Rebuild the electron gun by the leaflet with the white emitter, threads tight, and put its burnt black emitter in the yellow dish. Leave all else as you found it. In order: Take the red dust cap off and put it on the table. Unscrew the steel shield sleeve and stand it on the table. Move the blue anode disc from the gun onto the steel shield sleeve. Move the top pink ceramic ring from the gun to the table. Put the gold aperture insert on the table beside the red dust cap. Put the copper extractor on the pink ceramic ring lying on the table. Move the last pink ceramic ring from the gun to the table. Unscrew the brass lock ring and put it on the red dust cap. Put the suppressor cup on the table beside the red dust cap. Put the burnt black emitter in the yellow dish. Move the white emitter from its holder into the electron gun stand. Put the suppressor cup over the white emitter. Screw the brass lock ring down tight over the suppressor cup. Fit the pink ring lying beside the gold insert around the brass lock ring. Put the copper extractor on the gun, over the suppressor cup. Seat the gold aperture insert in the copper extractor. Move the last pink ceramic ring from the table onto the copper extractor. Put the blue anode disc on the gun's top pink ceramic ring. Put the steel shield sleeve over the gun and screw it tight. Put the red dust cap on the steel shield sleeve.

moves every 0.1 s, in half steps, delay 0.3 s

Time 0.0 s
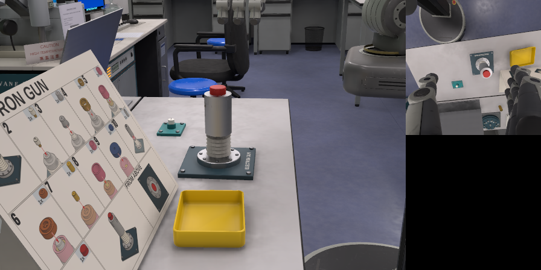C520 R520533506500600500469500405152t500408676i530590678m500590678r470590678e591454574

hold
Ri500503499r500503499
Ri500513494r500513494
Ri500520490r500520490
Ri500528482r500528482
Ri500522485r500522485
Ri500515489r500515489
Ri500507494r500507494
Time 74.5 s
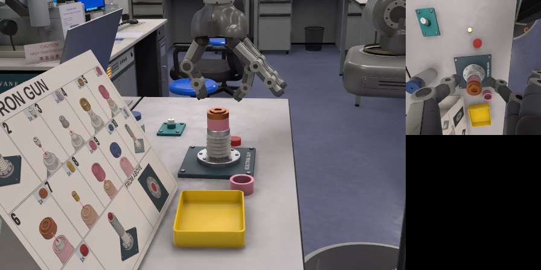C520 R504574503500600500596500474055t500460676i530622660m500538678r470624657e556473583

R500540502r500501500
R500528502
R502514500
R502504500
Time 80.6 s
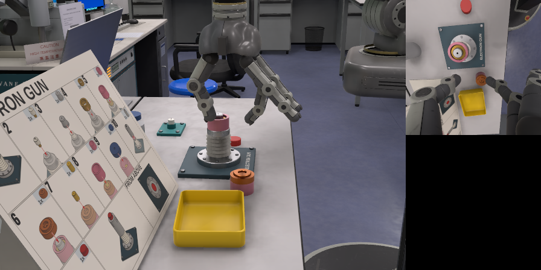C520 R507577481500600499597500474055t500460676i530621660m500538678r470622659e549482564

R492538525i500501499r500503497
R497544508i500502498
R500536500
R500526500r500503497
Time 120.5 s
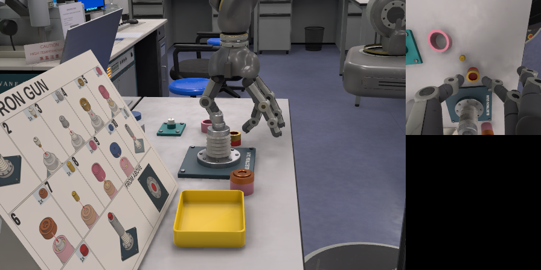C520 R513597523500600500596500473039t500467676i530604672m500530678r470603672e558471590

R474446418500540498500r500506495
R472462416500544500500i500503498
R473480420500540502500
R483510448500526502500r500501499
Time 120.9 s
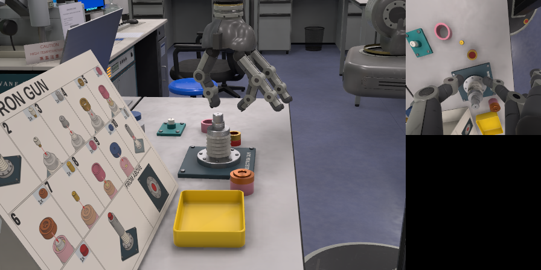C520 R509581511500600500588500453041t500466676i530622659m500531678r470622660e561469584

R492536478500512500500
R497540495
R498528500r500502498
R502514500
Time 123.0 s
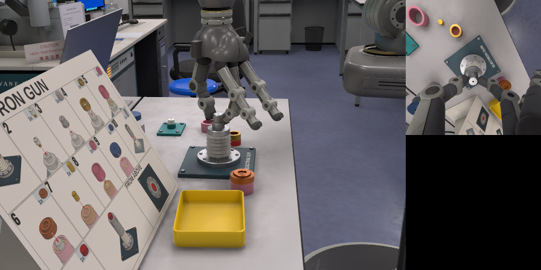C520 R503583494500600500571500429018t500477676i530625657m500519678r470622660e553477571

R502476502t500505499i500492507r500493505
R511464518i500492506r500494505
R524464539r500496503
R536488563i500495503
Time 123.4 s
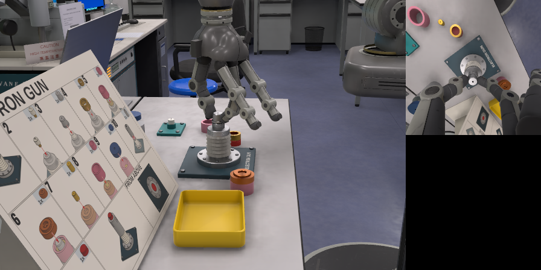C520 R503582494500600500571500429017t500478675i530620661m500518677r470619662e554476571

R545518579i500494504
R549538582i500493504
R549548580i500493504
R546556575
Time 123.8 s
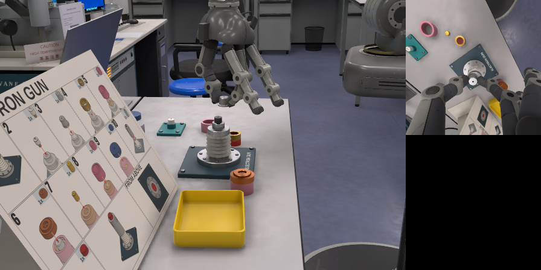C520 R508577503500600500571500429017t500478676i530612667m500518677r470611669e561469577

R540562570i500495502
R534566559e500500522
R527566545e487508516
R516556527e481512505
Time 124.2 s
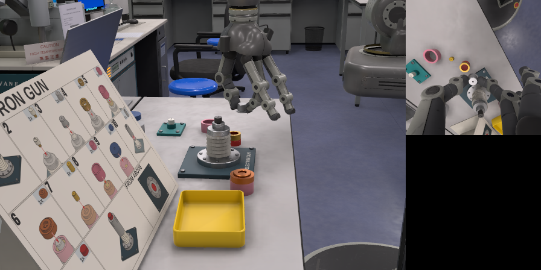C520 R518587520500600500571500430017t500478676i530604672m500518677r470611669e569463585

R506540511e480512498
R504520503
R502506500
hold
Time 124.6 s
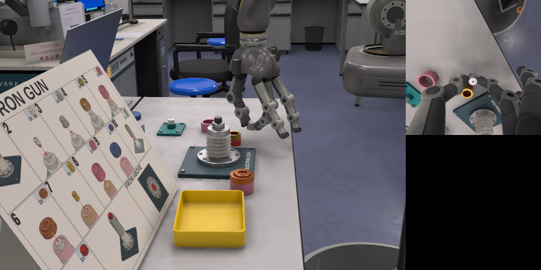C520 R524601530500600500571500429017t500478676i530600673m500518677r470610669e567465589

hold
R498504500
R500510500
R500514500
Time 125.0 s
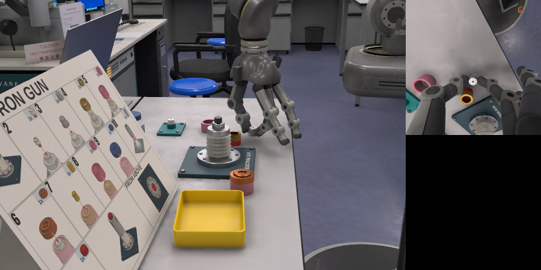C520 R525604531500600500571500429017t500478676i530600673m500518677r470610669e565466588

R500512500
R500506500
hold
hold
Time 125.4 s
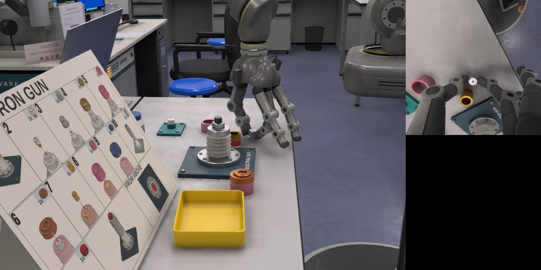C520 R524606531500600500571500429017t500478676i530600673m500518677r470610669e564467588

Rt500502499m500497499r500501500
R500500500500502500500t500500501m500499500
Rt500498500m500501500
R500498500t500497500m500503500r500500501
R500486500t500495500m500504500r500501500
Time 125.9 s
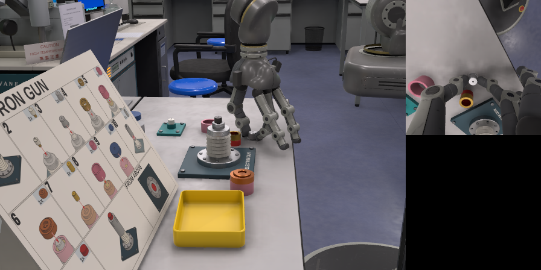C520 R524607531500600500571500429017t500478676i530600673m500519678r470610669e564467587

R500468500r500499501
R497448493i500510495m500504500r500505496
R491434484i500514492r500508494
R478430464500504500500t500499500i500516490r500510492
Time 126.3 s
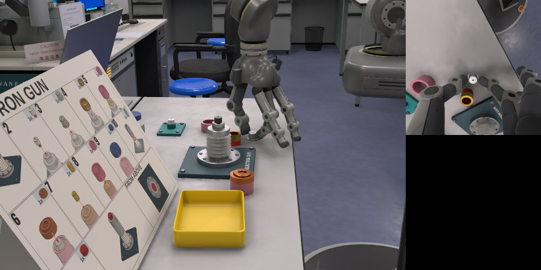C520 R524604530500600500570500429024t500475676i530600673m500522678r470611668e565466588

R465432443500508500500i500514489r500509493
R458442430500510498500i500511492r500508493
R454452425500510498500i500507494
R453460423500512500500i500504497
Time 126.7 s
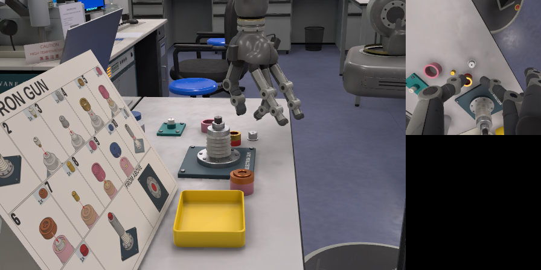C520 R521590525499600500569500427029t500473676i530615665m500525678r470618663e571462588

R453466421500512500500
R455476421500510502500r500501499
R458492428500510502500
R472514452
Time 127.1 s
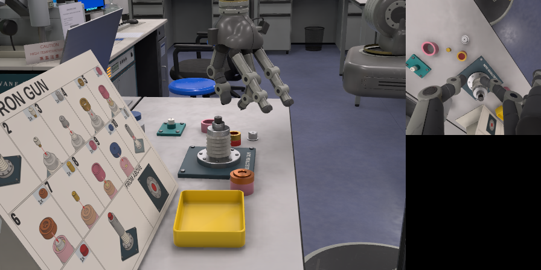C520 R511579508500600500562500422029t500472676i530624657m500525678r470624658e565466581

R486534477
R495536495
R500526500
R502514500
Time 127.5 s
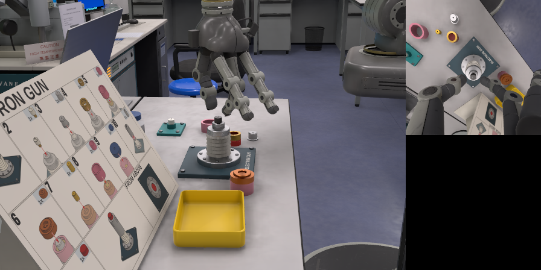C520 R503580495501600501558500418029t500472676i530625657m500525678r470625657e556474571

R502504500500502500500
hold
hold
Rt500505500m500496500
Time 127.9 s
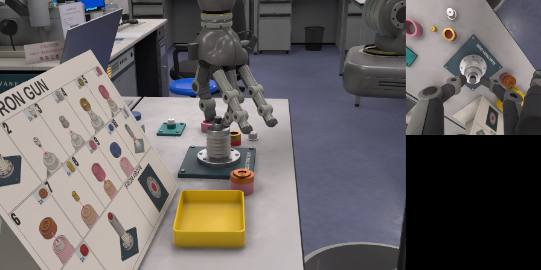C520 R503585494500600500558500418029t500472676i530625657m500525678r470625657e554476570

hold
Rt500505500m500495500
Rt500505500m500495500
Rt500505500m500495500
Rt500505500m500495500
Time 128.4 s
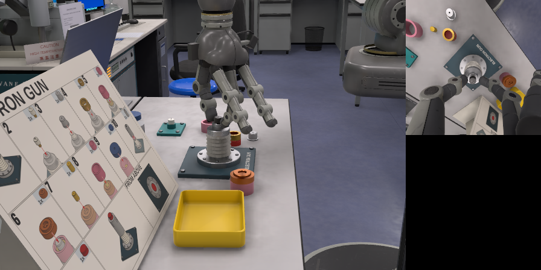C520 R503585494500600500557500418023t500476676i530625657m500522678r470625657e554476570

Rt500501500m500495500
Rt500502499m500498499
Rt500505498i500498502m500494497r500496503
Ri500495504m500493497r500493506
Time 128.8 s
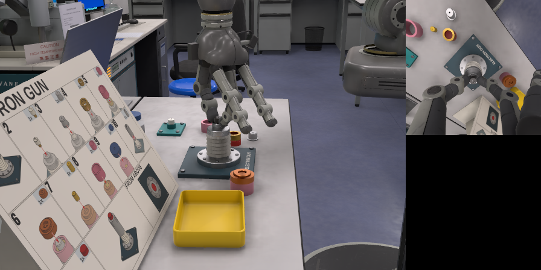C520 R503584494500600500557500418014t500480676i530625657m500518678r470625657e554476570

R500498502t500506498i500493506r500493506
R500488502t500506498i500493506m500492498r500492506
R499476496t500507498i500492506m500491497r500492506
R499464473i500492506m500490496r500492506
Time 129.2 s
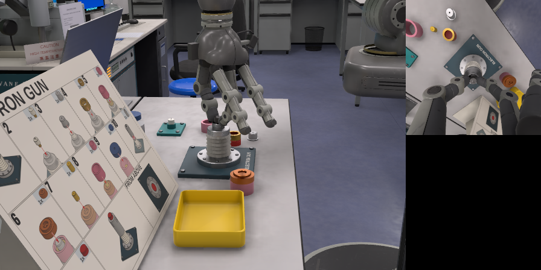C520 R503584494500600500557500418012t500481676i530621660m500516677r470620661e554476570

R499464447t500508498m500489496r500492505
R498480420i500493505r500492505
R495498402t500507497i500494504r500492505
R494512395r500492505
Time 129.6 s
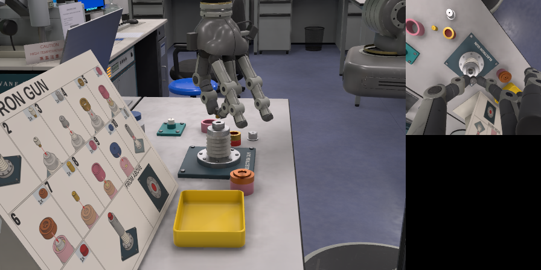C520 R503578491500600500557500418011t500482676i530612667m500516678r470611668e555476569

R496518396
R496522398i500498501r500496502
R495528400
R497534404i500498501m500488496
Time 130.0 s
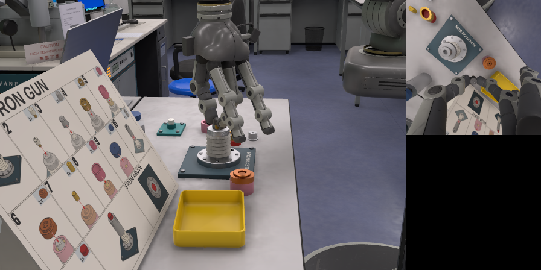C520 R502578469501600501557500418011t500482676i530606671m500516678r470601674e551485554

R496536410i500497501r500498500
R495538424
R497538438i500497501r500497501
R497538451i500495502r500498501
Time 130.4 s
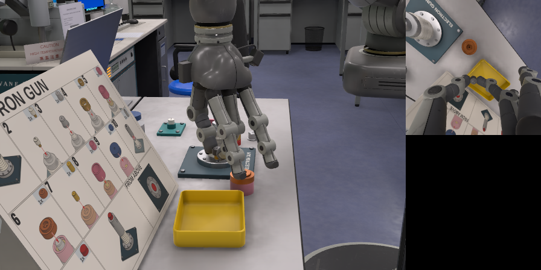C520 R501585447501600501557500418011t500482675i530604673m500516678r470599675e550502533

R497536469
R497532485i500495502
R497518495
hold
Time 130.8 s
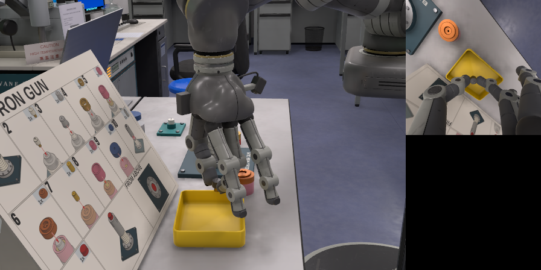C520 R501593434501600501557500418011t500482675i530599674m500516678r470595676e555521517

hold
hold
R500512500
R500524500
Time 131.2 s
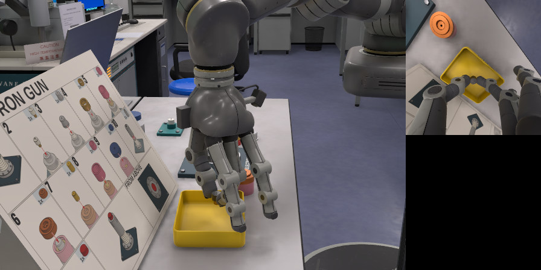C520 R500597433500600500557500418011t500482675i530595676m500516678r470595676e555526515

R500530500
R500528502
R500520500
R500512500
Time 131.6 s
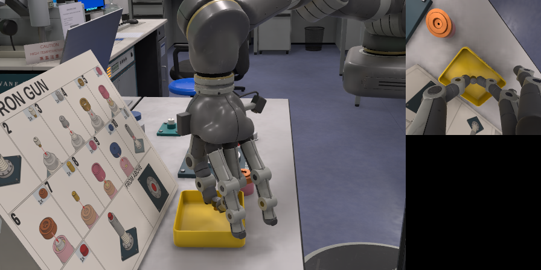C520 R500600433500600500557500418011t500482675i530595676m500516678r470595676e555527515

R500506500
hold
R500500502
hold
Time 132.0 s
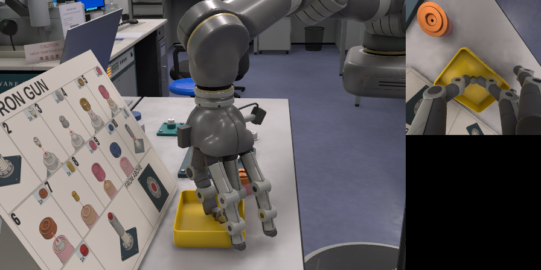C520 R500605433500600500557500418011t500482675i530595676m500516678r470595676e554528515

hold
Rt500505498m500491496
Rt500502500m500497499
Rt500499500m500501500
R500496500t500498500m500502500
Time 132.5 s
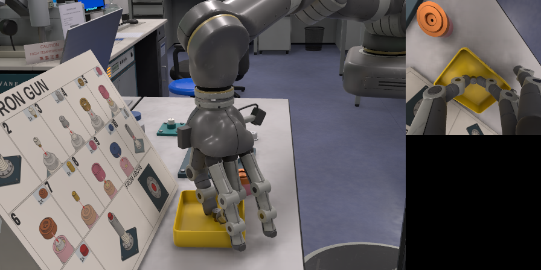C520 R500605433500600500557500418011t500482675i530595676m500516678r470595676e554528515

R500482500t500497500m500503500
R500464502t500496500m500504500
R498442512t500494500i500514493m500506500r500514492
R495430526i500520489r500517491
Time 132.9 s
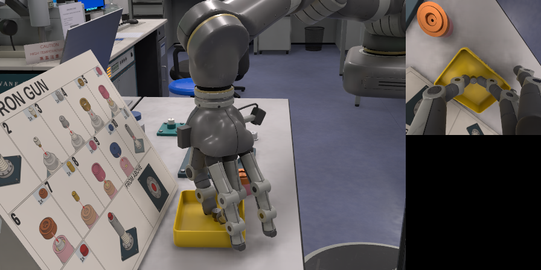C520 R500605433500600500557500418014t500480676i530595676m500518678r470595676e554528515

R489436551i500520488m500503500r500517490e477422559
R485450574i500516489r500515490e467412582
R480458590i500511491r500513490
R478466600r500510492
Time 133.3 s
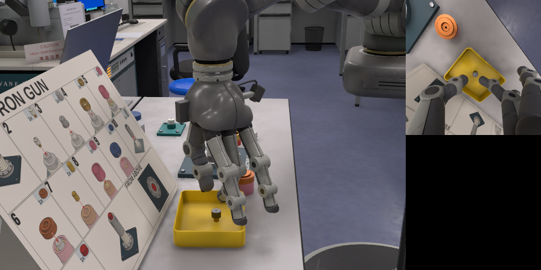C520 R499593436500600500557500418024t500475676i530606671m500523678r470605671e554520518

R480474604i500504496r500506495
R477478608
R477482606
R477486606
